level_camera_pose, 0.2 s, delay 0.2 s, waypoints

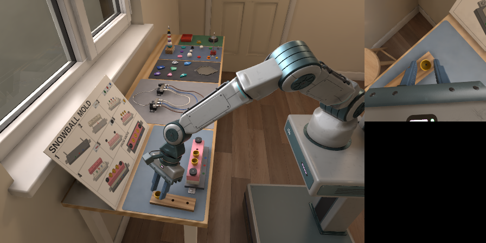R -97 693 467, -32 90 -31, -69 0 72, 34. Base. Camera 740, -2 64 76, 100 3 0
R476673367468590469431500572034 B500500500

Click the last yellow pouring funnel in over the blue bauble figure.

R476677367468589469431500572034
